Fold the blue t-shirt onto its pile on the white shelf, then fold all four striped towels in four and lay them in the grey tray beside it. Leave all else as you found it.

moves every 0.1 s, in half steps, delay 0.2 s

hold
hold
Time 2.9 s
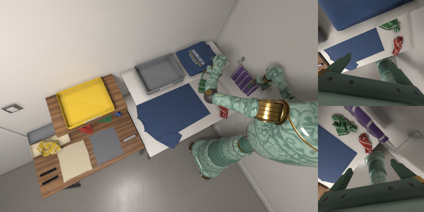C567 R710778412501600500599499488110e746738352 L618780432500600499599500488110e594724364

Re517496509
hold
R502498499 L502498499
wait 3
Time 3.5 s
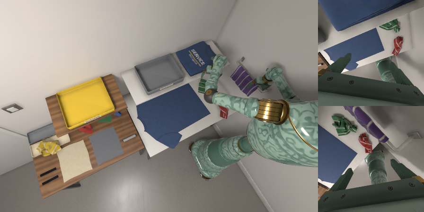C567 R710778412501600500599499488110e748738353 L618780432500600499599499488110e594724364

B499501502
B496504508
B491507516
B486511524
B482514531
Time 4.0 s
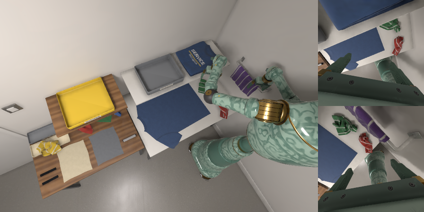C567 R709778412500600499599500489110e747738353 L617780431500600499599500489110e593724362

B478517537
B474520543
B472522547
B470523552
B468524555
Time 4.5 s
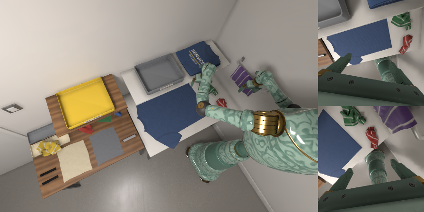C567 R687778403501600500600499501110e732738349 L593780410500600499600500501110e578724339

B466525557
B466525557
B468524555
B468524554
B470523552
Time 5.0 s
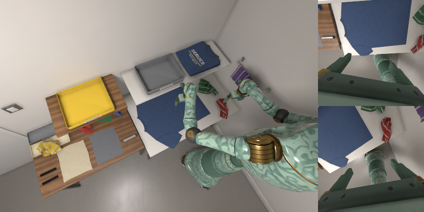C567 R654778382501600500598499521110e709738339 L560780370501600499598499522110e560724298

B472521547
B476519541
B479516536
B483513529
B488510522
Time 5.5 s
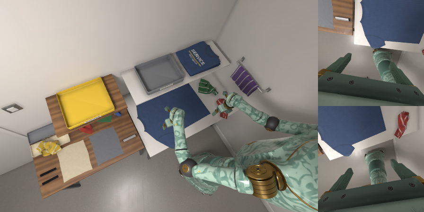C567 R628778357501600500592499539110e691738326 L538780328501600500592499539110e552724258

B493506514
B497503506
hold
hold
hold
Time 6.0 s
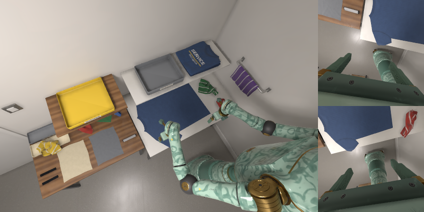C567 R619778347501600500589499546110e684738320 L532780311501600500589499546110e551724242

hold
hold
hold
R500504500 L500504500
R501512502e500512500 L501512502e495508499
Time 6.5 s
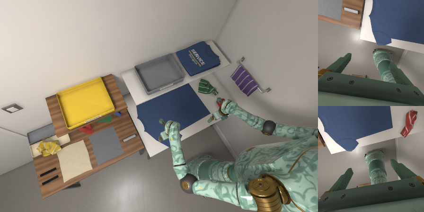C567 R620778347501600500589499546110e684738320 L532780312501600500589499546110e551724242

R503520501e500522500 L503520501e492514498
R502524499e500528500 L501524497e494520497
R499528498e500532500 L499528498e495526499
R500536500e500538500 L502536499e495532499
R500542500e500542500 L502542499e495536499
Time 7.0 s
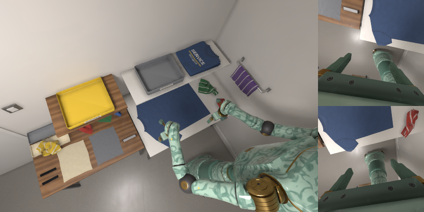C567 R620782347501600500589499546110e684742320 L532784312501600500589500546110e550727242

R500548500e502542499 L502548499e497538499
R502552499e503542501 L500550500e498540501
R502548499e503542501 L500546500e498538501
R502540499e500542500 L502542499e497538499
R500536500e500540500 L502538499e497538499
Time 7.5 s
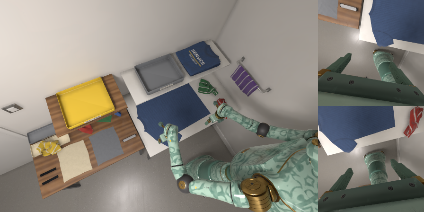C567 R619794347501600500589499546110e685753320 L532796312501600500589500546110e549736242

R500538500e500540500 L500538500e497538499
R502542499e500542500 L500540500e497538499
R502542499e500542500 L500542500e497538499
R500540500e500542500 L502540499e497538499
R500540500e500540500 L502540499e497538499
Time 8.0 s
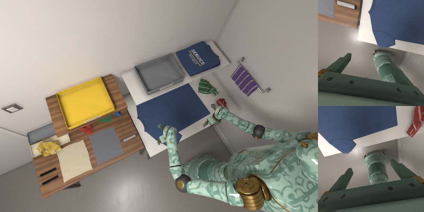C567 R620805347501600500589499546110e685764320 L532807312501600500589500546110e548747241

R502540499e500542500 L502540499e497538499
R502538499e500542500 L500538500e497538499
R500540500e500542500 L500540500e498540501
R500542500e498542501 L502542499e497540499
R500540500e500542500 L502540499e497538499
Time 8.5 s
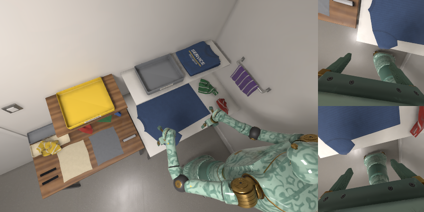C567 R620816347501600500589499546110e685775320 L532818312501600500589500546110e548757241

R500538500e500542500 L502538499e497538499
R502538499e500542500 L500536500e496538500
R502542499e501544502 L500542500e498540501
R500542500e500542500 L500542500e497540499
R500540500e498542501 L502542499e496538500
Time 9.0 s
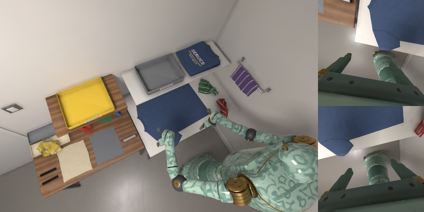C567 R620828347501600500589499546110e685787320 L532829312501600500589500546110e547768241

R500538500e498542501 L500538500e496538500
R502538499e500544500 L500538500e496538500
R502542499e500544500 L502540499e496540500
R502542499e498544501 L502540499e496538500
R500542500e498544501 L501542497e496540500
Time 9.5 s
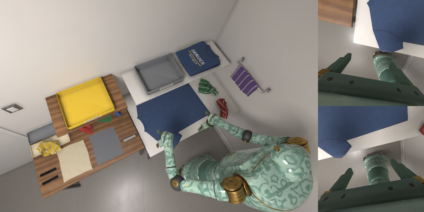C567 R620839347501600500589499546110e685798320 L532841312501600500589500546110e546778241

R500540500e498544501 L499540498e496540500
R500540500e498544501 L500540500499500498500e496538500
R500540500e498544501 L500540500e494538501
R502540499e498546501 L502542499e495540499
R502542499e498546501 L502542499e495540499
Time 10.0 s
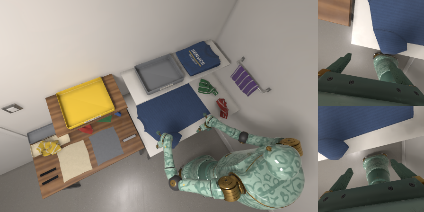C567 R620850347501600500589499546110e685810320 L532852312501600499589500546110e545789241

R502544499e498546501 L502542499e496540500
R500542500e498546501 L500542500e495540499
R500540500e497546499 L500540500e493538500
R500540500e497546499 L502540499e493538500
R502540499e498546501 L502540499e493538500
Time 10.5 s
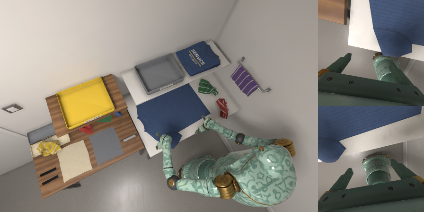C567 R620862347501600500589499546110e684823321 L532864312501600499589499546110e543800241

R502540499e498546501 L500540500e493536500
R500540500e497546499 L500538500e493536500
R500534500e495546499 L500534500e490534499
R500526500e494544497 L502526499e489530497
R500520500e494532497 L502520499e492520498
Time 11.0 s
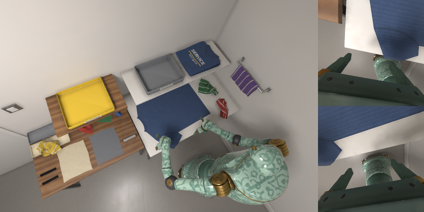C567 R620873347501600500589499546110e684836321 L532875312501600499589499546110e541810241

R501514497e497518499 L500512500e495510499
Re500508500 L500506500e497502499
R502502499
hold
hold
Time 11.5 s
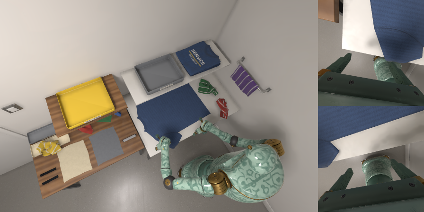C567 R620878347501600500589499546110e683843320 L532879312501600499589499546110e539814240

hold
R514498520500486500494 L513496506501510502494
R525494539500470500489 L526492513501518502489
R528492548500464500500 L531492517500522500500
R528492548500464500494 L531492517500522500494
R526492545500464500500 L528490516500520500500
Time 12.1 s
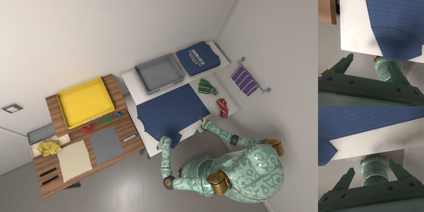C567 R622877351501600500584499555099e685843323 L535879313500600500592500540099e539815241

R528492544500464500494 L530490515500520500494
R529492546500464500500 L530492515500522500500
R527492547500466500495 L530492515500522500495
R527492547500464500500 L531490517500522500500
R529492546500464500494 L531490517500520500494
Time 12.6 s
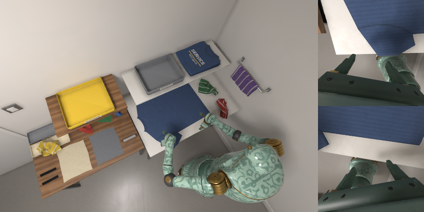C567 R629875364501600500560500580087e691840333 L543876318500600500598500521087e540816245

R529492546500464500500 L530490515500520500500
R527492547501464502494 L528490516500522500494
R527492547501466502500 L528490516500522500500
R529492546500466500495 L530492515500520500495
R528492544500464500500 L530492515500520500500
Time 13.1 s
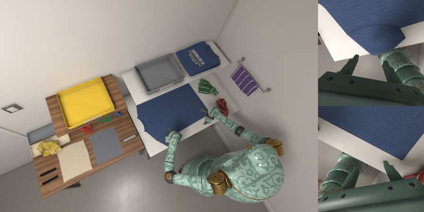C567 R637873377500600500530500595070e697837341 L551874323500600500600500500070e541817250

R527492547502464499494 L530490515500522500494
R527492547502464499500 L530490515502522499500
R527490547500464500494 L530490515502522499494
R529492546500464500500 L528490516500520500500
R529492546501464502495 L528490516500520500495
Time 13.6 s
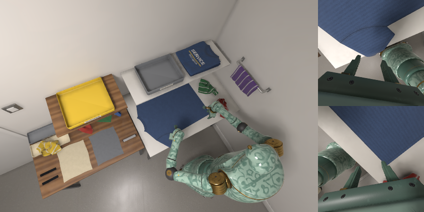C567 R644871389500600500497500600059e701832348 L559871327500600500598500480059e543818255

R529492546501464502500 L530492515500522500500
R527490547500464500494 L530490515500522500494
R526492545500464500500 L530490515500520500500
R527492542502468499500 L527492514500518500500
R517494525503480501500 L517494509500512500500
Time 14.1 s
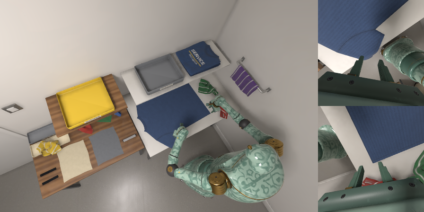C567 R652869402500600499464501593042e704827354 L566869331500600500592500461042e545818262

R505496509
L500500500
hold
R502502499
R502510499499500498500e499508503 L502508499e494502501
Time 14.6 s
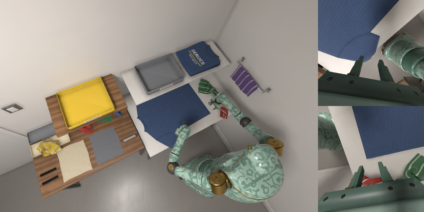C567 R655868408500600500450500586042e705824357 L570868334500600500588500453042e546818265

R500524500e505520509 L501524497e484506505
R500540500e512536512 L499540498e478514506
R500552500e514542513 L500552500e479520508
R500552500e513542514 L502552499499500498500e483526507
R500546500e513540514 L501548497e485530506
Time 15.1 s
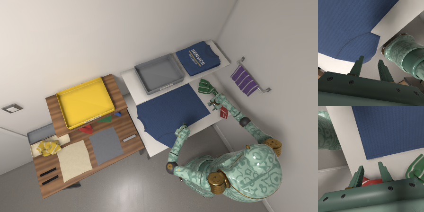C567 R656873408501600500450501586042e706828358 L570873333500600500588500453042e544820265

R499540498e513538514 L502540499e485528506
R502538499e514538515 L500538500e486528508
R502536499e515536517 L500536500e485528506
R500536500e516534519 L501536497e485528506
R499532498e518528522 L502532499e483524507
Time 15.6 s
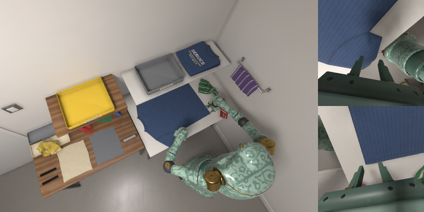C567 R656886408501600500450500586042e710840362 L570886334500600500588500453042e540828267

R499520498e520520526 L502522499e482518508
Re516502519 L500506500501500502500e487504505
R502498499 Le495496503
hold
hold
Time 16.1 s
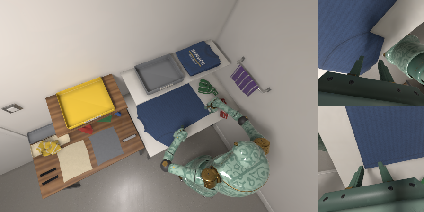C567 R655893408501600500450500586042e714846367 L570893334500600500588500453042e535833269

hold
R497516502 L500514500
R496528505 L501528502
R496530505 L499532503
R498526504 L499528503
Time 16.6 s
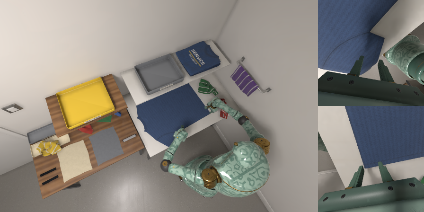C567 R655894408500600500450500586042e714845367 L570894334500600500588500453042e536833269

R499522503 L498522501
R499518503 L500516500
R500514500 L500514500
R500510500 L500512500
R500508500 L500508500
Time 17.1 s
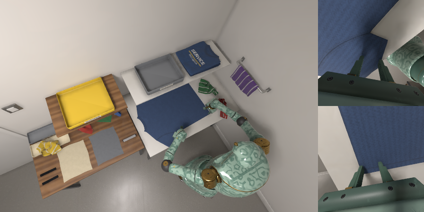C567 R655901409500600500450501586042e712847366 L570901334500600500588500453042e537837269

R502508499 L500506500
R501508497 L500508500
hold
L500508500
L500508500500500500500
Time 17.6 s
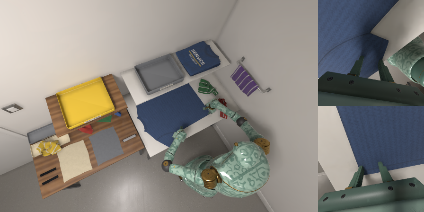C567 R655902409500600500450500586042e711848365 L570902334500600500588500453042e538837269

hold
hold
hold
R502508499498500501492 L500508500500500500492
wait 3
R502508499499500498495 L500508500500500500495
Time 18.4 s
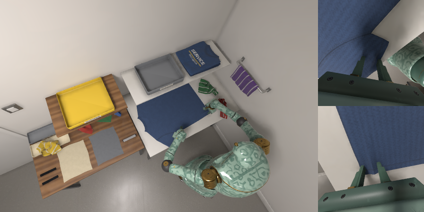C567 R654902410499600500450500586034e712848365 L570902334500600500588500453034e538838269

hold
hold
hold
R502508499500500500494 L500506500500500500493
hold
hold
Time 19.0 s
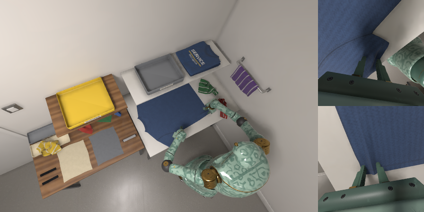C567 R654902410500600500450500586029e712848365 L570902335500600500588500453030e538838269

hold
R501508497499500498493 L501506497498500501495
hold
L500506500
R502506499 L500506500500500500500
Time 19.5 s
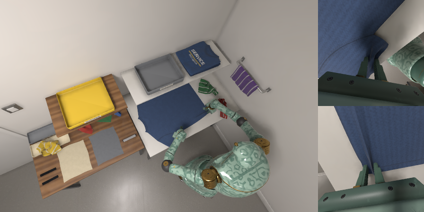C567 R654902410500600501450499587017e712848365 L570902334500600500588500453018e538837269

R502506499498500501495 L500506500500500500493
hold
hold
hold
R502508499499500498495 L501506497500500500496
hold
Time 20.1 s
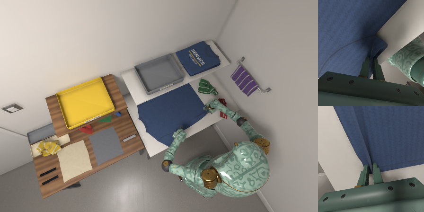C567 R654902410499600500450499586012e712848365 L570902335500600500588500453011e538837269

L500506500500500500503
hold
L499506498500500500495
hold
hold
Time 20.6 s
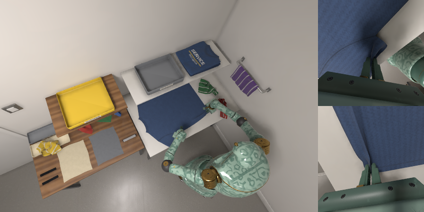C567 R654902410500600500450500586006e712848365 L570902335500600501588500453007e538837269

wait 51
R502502496 L501500497
R503496494 L502496496
R505492493 L503492494
R506490490 L506490490
R507492489500500500495 L506492487
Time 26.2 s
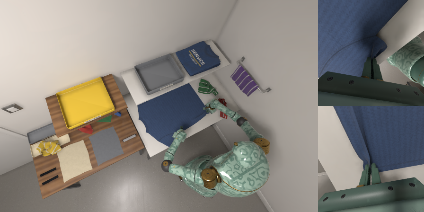C567 R655902409500600500450500586006e712848365 L570902334500600501588500453004e538837269

R506496487 L506494487
R509498483 L507496484498502501500
R511496480500502500500 L510496481
R514496476 L510498478500502500500
R513498471 L512498472
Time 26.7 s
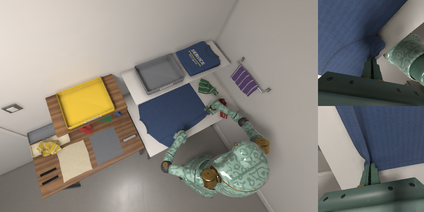C567 R657900405500600500450500587003e716849365 L572900331500600500588500452004e536836267

R516498468500502500500 L512498470499502498500
R518498464 L514498469
R522498462 L514498464
R522498459498502501500 L516498460500502500500
R522498455 L518498459
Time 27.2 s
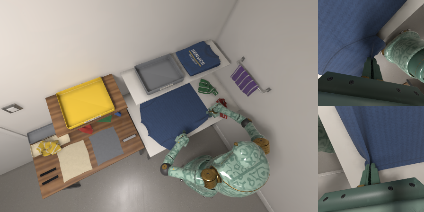C567 R661900397500600501451499587003e723850363 L575900323501600500587500451004e535836263

R525500451 L519498457
R528500449499502498500 L520498451498502501500
R529498446e539502480 L521498448
R531498442 L521500448499502498500
R532500440500502500500 L523500445499502498500
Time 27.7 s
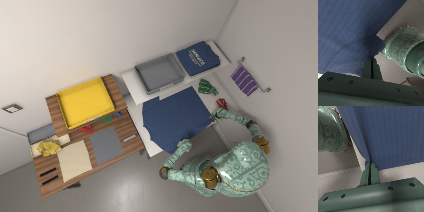C567 R667899384500600500453500588003e734850360 L580899311500600500586500449004e534835256

R533500437 L524498442
R531500438 L525498444500502500500
R521500460 L515500466
L505500488
L499500498
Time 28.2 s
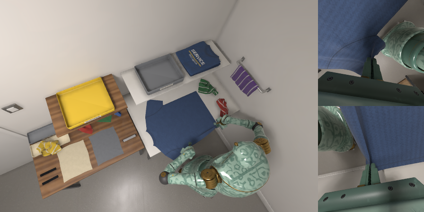C567 R676899368500600501454499589003e746849354 L586899297500600500585500448004e533834248

hold
hold
hold
hold
hold
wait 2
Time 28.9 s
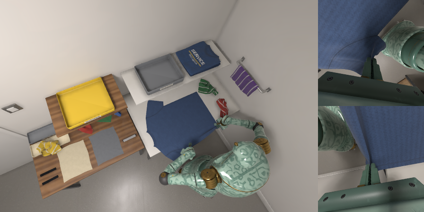C567 R676899368500600500453500589003e747849353 L586899296501600500585500448004e533834247

R500494500497500499500 L499482503500508500500
R499488503495500499500 L499464505499514498500
R500486504496502498500 L495458507497516499500
R499488503496502498500 L493462511497516499500
R498488504496500498500 L492464514498516497500
R497488506495500499500 L491464517498516497500
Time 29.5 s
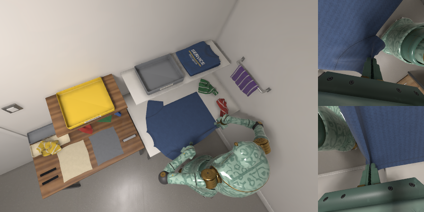C567 R676897368501600497454503589003e746847355 L585892298501600499580499440004e532831248

R495490507495500499500 L490466519499516498500
R496490509496500498500 L489468525499516498500
R494490510496500498500 L485470530497516499500
R493490511496500498500 L482470533497516499500
R494492513495500496500 L480472537499516498500
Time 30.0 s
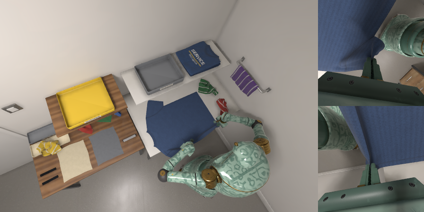C567 R675894371503600493454507588003e744846358 L582883304503600497570496429004e530826252

R494492513495500499500 L480478537499516498500
R492494514495500499500 L479482540497516499500
R493496516496500498500 L479484543497516499500
R493496516496500498500 L477486544499516498500
R493496516496500498500 L476488546499516498500
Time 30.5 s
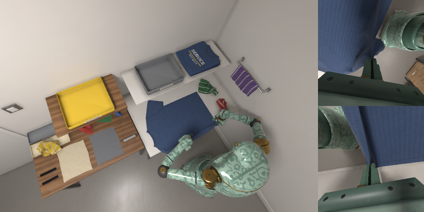C567 R673893374505599488454513588003e740844361 L577877314504600494559493420004e529823259

R491496517496500498500e479502508 L474490547500516500500
R491496517496500498500 L474494547500518500500
R491498517496500498500 L476500546499516498500
R491500517496500498500 L477502548497516499500
R491502517495500499500 L475506549498516501500e516514535
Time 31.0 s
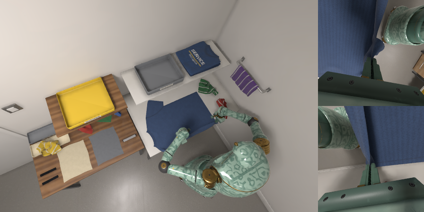C567 R670892379508599485454517587003e735844364 L570874327504600492546491412004e531822267

R491502517495500499500 L474510547500516500500
R490502515496500498500 L475512545500516500500
R492504514495500496500 L477512544498516501500
R495506515 L479516540498516501500
R495506515496502498500 L479520540500516500500
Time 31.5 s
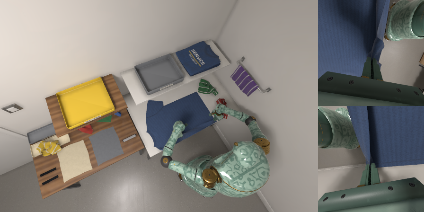C567 R668893383510598480455522586003e729843366 L563877340504599489532488406004e535825276

R494506513496502498500 L480524537500516500500
R493506511496500498500 L482528536498516501500
R494508510496500498500 L484532532497516499500
R496510509495500499500 L487532526498516501500
R497510506495500499500 L489532520500516500500
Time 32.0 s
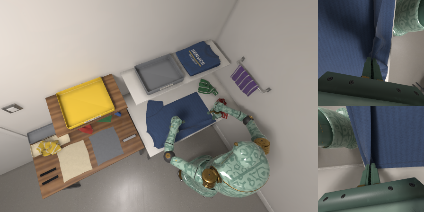C567 R666895387512596476456527586003e724843367 L558883350503599486518486403004e541829285

R496508505496500498500 L489532518500516500500
R496510505496500498500 L491536517498516501500
R499510505496500498500 L494538513498516501500
R499510503496500498500 L496538509498516501500
R498510501496500498500 L497536506498516501500
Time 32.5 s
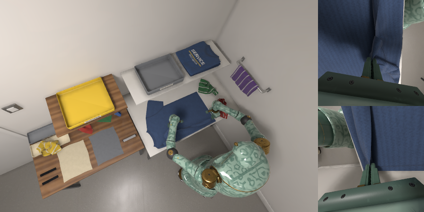C567 R665898389514595472456531584003e720844368 L555893355501599483503483401004e548833291

R500506500496500498500 L498524504
hold
hold
L502498499
L502498499500502500500
